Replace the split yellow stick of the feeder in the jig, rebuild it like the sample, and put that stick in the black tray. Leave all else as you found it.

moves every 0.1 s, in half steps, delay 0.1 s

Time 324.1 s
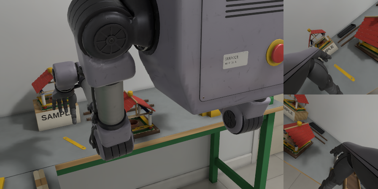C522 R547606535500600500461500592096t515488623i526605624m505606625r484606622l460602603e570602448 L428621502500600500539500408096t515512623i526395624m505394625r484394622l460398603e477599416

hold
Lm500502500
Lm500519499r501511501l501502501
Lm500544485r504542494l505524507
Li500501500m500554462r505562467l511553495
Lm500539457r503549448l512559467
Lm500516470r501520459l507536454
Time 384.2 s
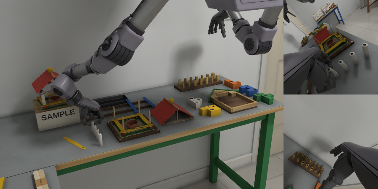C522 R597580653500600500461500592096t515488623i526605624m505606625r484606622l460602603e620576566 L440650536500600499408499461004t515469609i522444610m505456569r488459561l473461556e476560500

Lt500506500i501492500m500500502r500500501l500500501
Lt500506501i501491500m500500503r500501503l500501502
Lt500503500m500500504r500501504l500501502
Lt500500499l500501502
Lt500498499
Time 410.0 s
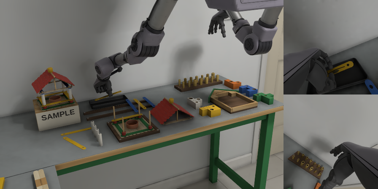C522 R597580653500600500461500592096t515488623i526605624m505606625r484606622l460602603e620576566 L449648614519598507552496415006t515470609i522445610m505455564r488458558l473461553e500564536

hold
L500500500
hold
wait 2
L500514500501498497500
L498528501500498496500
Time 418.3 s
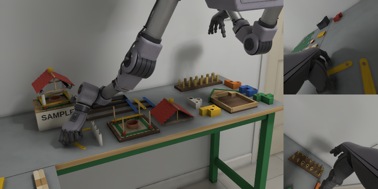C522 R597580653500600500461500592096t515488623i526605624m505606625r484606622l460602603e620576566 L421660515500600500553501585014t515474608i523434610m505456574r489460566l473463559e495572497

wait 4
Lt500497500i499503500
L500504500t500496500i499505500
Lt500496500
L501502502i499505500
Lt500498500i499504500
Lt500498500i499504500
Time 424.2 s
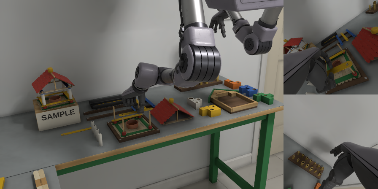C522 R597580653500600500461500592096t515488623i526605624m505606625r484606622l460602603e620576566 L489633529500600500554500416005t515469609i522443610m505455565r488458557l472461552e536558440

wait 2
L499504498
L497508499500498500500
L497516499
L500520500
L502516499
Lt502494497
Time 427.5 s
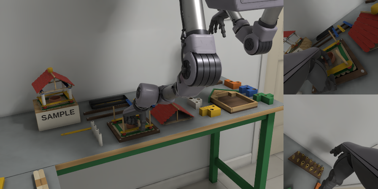C522 R597580653500600500461500592096t515488623i526605624m505606625r484606622l460602603e620576566 L488652529500600500555500417014t515474608i523434610m505457574r489460565l473462559e538565448

L500462500
L499442498
L498428501
L497430499
L491446501
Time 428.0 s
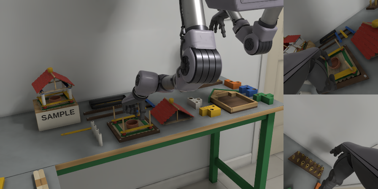C522 R597580653500600500461500592096t515488623i526605624m505606625r484606622l460602603e620576566 L488638529500600500555500417014t515474608i523434610m505456574r489460566l473462559e537561443

L468466506
L444482511
L419494517
L404502519
L397508519500502500500
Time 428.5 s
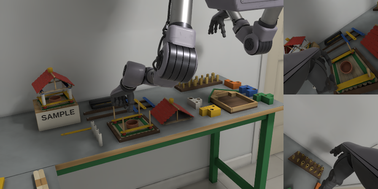C522 R598580653500600500461500592096t515488623i526605624m505606625r484606622l460602603e620576566 L474632531500600500555499417014t515474608i523434610m505456574r489460566l473462559e521557440

L398512518
L401514519
L401516519501500502500
L401518519501502502500
L403522518
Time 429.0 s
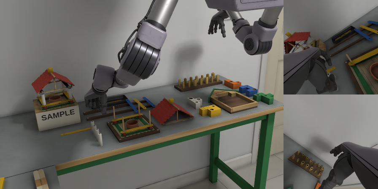C522 R597580653500600500461500592096t515488623i526605624m505606625r484606622l460602603e620576566 L447636536500600500554500416014t515474608i523434610m505456574r489460566l473462559e496555448

L404526519
L410530518
L428534514
L448538511
L475548506
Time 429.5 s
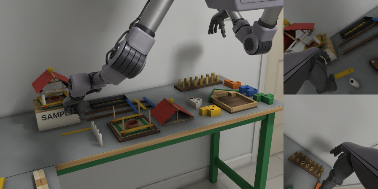C522 R597580653500600500461500592096t515488623i526605624m505606625r484606622l460602603e620576566 L424644541501600500553500416014t515474608i523434610m505456574r489460566l473462559e487560465

L494558501
L502554499
L500538500
L500520500
L500506500500502500500
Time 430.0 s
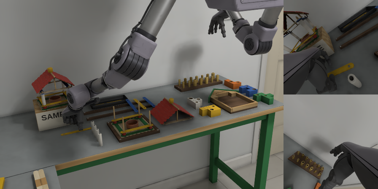C522 R597580653500600500461500592096t515488623i526605624m505606625r484606622l460602603e620576566 L422656541500600500553500416014t515474608i523434610m505456574r489460566l473462559e488565477

hold
hold
hold
hold
hold
L500502500501498502500
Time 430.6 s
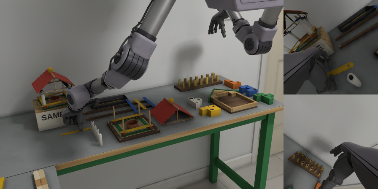C522 R597580653500600500461500592096t515488623i526605624m505606625r484606622l460602603e620576566 L422656541500600500553500415014t515474608i523434610m505456574r489460566l473462559e488566478

L502504499501496502500
L503510498
L500516500
L498514501
L500508500
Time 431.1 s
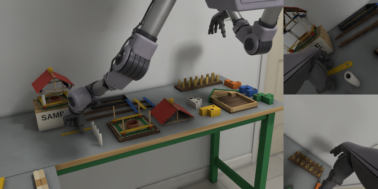C522 R597580653500600500461500592096t515488623i526605624m505606625r484606622l460602603e620576566 L422659541500600500554501416014t515474608i523434610m505456574r489460566l473462559e489567479

hold
L500502500
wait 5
L500502500
hold
Li500499500
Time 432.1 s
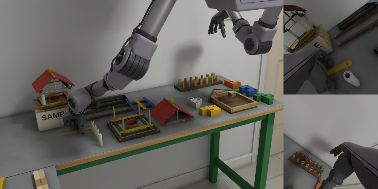C522 R597580653500600500461500592096t515488623i526605624m505606625r484606622l460602603e620576566 L422660541500600501554501416014t515474608i523433609m505456574r489460566l473462559e489567480

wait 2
L500502500t500497500i500503500
Lt500495500i500505500
hold
Li500505500
Li500505500
Lt500499500
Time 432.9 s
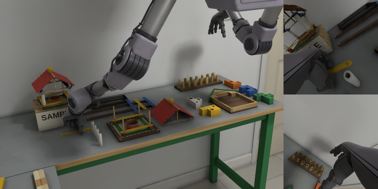C522 R597580653500600500461500592096t515488623i526605624m505606625r484606622l460602603e620576566 L422660541500600501554501416006t515469608i522440609m505456574r489460566l473462559e489567481

Lt500498500i500504500
Lt500501500i500502500
L502504499t500499499i500502499
L502504499t501496499i500503498m500500497r500500497l500500497
L502502499
Li500504498m500500497r500500497
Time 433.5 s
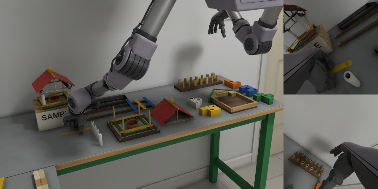C522 R597580653500600500461500592096t515488623i526605624m505606625r484606622l460602603e620576566 L422660541500600501554501416005t515469608i522443609m505456573r489460565l473462559e489567481

Lm500500497r500500497l500500498
Lm500500497l500500498
Lm500500497r500500497l500500498
hold
Lm500500497r500499498l500499498
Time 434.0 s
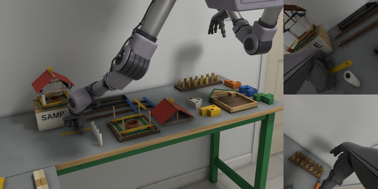C522 R597580653500600500461500592096t515488623i526605624m505606625r484606622l460602603e620576566 L422660541500600501554501416005t516469608i522442609m505456568r489460559l473462555e489567481

hold
hold
Lm500499499r500499499l500499499
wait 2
L502480499
L502460499
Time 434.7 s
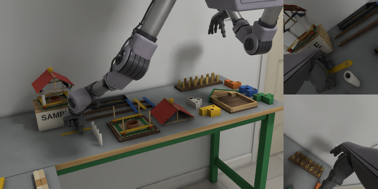C522 R597580653500600500461500592096t515488623i526605624m505606625r484606622l460602603e620576566 L422659541500600500554501416005t516469608i522443609m505455565r488458557l472461552e489567481

L500442500
L503438501500504500500
L513448499500512500500
L523466495500522500500
L533474496500532500500
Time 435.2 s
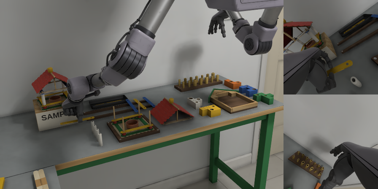C522 R597580653500600500461500592096t515488623i526605624m505606625r484606622l460602603e620576566 L424646541499600500549500413005t516469609i522443609m505455565r488458557l472461552e487561469

L539476495499538498500t501495498i500504499r500499500
L546474495499546498500
L551474495502550499500
L557476493501556497500
L560476491499558498500
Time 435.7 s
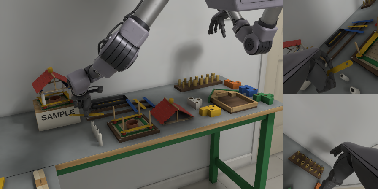C522 R597580653500600500461500592096t515488623i526605624m505606625r484606622l460602603e620576566 L436639539499600500511500401005t516469608i522443610m505455565r488457557l472461552e481552459

L561476493499560498500
L563480492501560497500
L561482493501560497500
L561482493499560498500
L557484493499558498500
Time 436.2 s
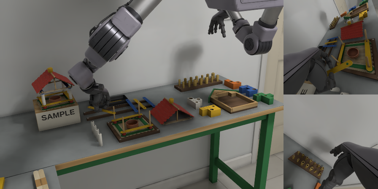C522 R597580653500600500461500592096t515488623i526605624m505606625r484606622l460602603e620576566 L453633537499600500457500410005t516469608i522443610m505455565r488457557l472461552e475544456

L552488494499554498500
L546494495502546499500
L540496496500538500500
L531500497499530498500
L524504497499524498500
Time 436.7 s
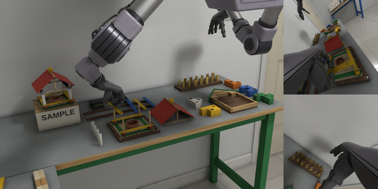C522 R597580653500600500461500592096t515488623i526605624m505606625r484606622l460602603e620576566 L466631535499600500422500437005t516469608i522443610m505455565r488457557l472461552e476546457

L515510498499516498500
L511512498499510498500
L504510500
hold
L500500500
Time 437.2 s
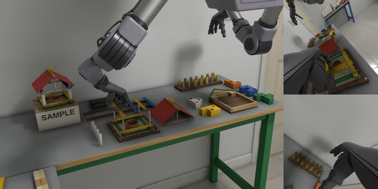C522 R597580653500600500461500592096t515488623i526605624m505606625r484606622l460602603e620576566 L469633535500600500416500446005t516469608i522443610m505455565r488457557l472461552e480551460

hold
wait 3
L498504501
L498508501
L498516501
L500522500
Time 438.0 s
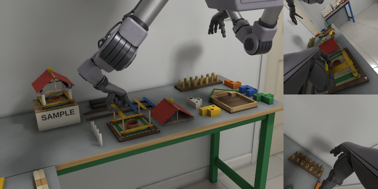C522 R597580653500600500461500592096t515488623i526605624m505606625r484606622l460602603e620576566 L469634535500600500416500446005t516469608i522443610m505455565r488457557l472461552e480552460

L500516500501500502500
hold
hold
hold
hold
L500520500
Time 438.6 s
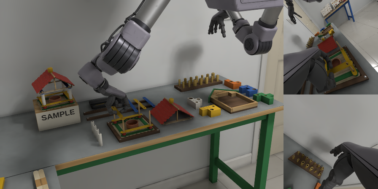C522 R597580653500600500461500592096t515488623i526605624m505606625r484606622l460602603e620576566 L469637535500600500416500446005t516469608i522443610m505455565r488457557l472461552e482554461

L500540500
L503556501
L500562500
L500550500
L500530500
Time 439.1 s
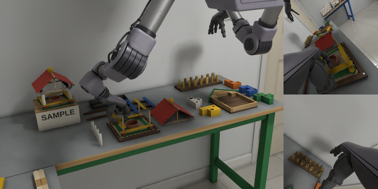C522 R597580653500600500461500592096t515488623i526605624m505606625r484606622l460602603e620576566 L469648535500600500416500446005t516469608i522443610m505455565r488457557l472461552e488562467

L500512500
hold
hold
hold
Lt500498499i500502498
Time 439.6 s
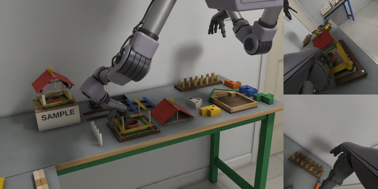C522 R597580653500600500461500592096t515488623i526605624m505606625r484606622l460602603e620576566 L469652535500600500416500446005t516469608i522443610m505455565r488457557l472461552e490564470

Lt500501500i500501500
Li500499500
Lt500501500
Lt500502500i500496500m500500502r500501501l500500501
Lt500505500i501493500m500501505r500502504l500501504
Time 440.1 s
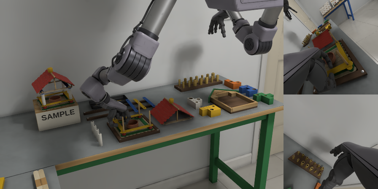C522 R597580653500600500461500592096t515488623i526605624m505606625r484606622l460602603e620576566 L469652535500600500416500446006t515470608i522442610m505455565r488457557l472461552e490564470

Lt500506500i501492500m500500506r500502506l500502505
Lt500503500m500500506r500501506l500501504
Lm500500504r500500504l500501503
Lt500499500m500501503r500500503l500500502
L500490500
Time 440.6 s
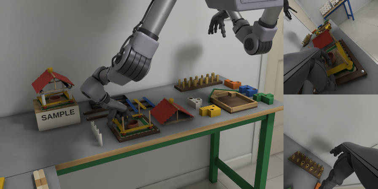C522 R597580653500600500461500592096t515488623i526605624m505606625r484606622l460602603e620576566 L469652535500600500416500446015t515475608i523433610m505456573r489460565l473463558e490564470

L500474500m500500501l500500501
L499452498
L499434498
L501430502
L503440505
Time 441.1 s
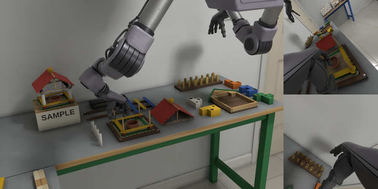C522 R597580653500600500461500592096t515488623i526605624m505606625r484606622l460602603e620576566 L469640535499600500416499446014t515474608i523433610m505456574r489460566l473463559e486558464

L509460523
L515476547
L525488574500500500500
L529496588498500501500
L531502596
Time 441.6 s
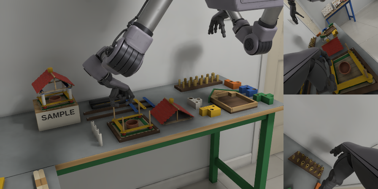C522 R597580653500600500461500592096t515488623i526605624m505606625r484606622l460602603e620576566 L473632547499600500416499446014t515474608i523433610m505456574r489460566l473463559e485559466

L530508599499498503500
L532512598
L532516598
L531520596499500503500
L531524596
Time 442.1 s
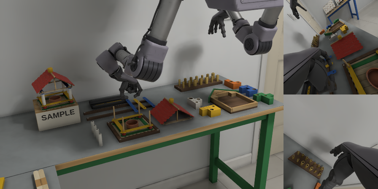C522 R597580653500600500461500592096t515488623i526605624m505606625r484606622l460602603e620576566 L482636576498600499417498445014t515474608i523433610m505456574r489460566l473463559e503575499

L533530595499500503500
L530536590
L524546581
L520554567
L515554547499500503500
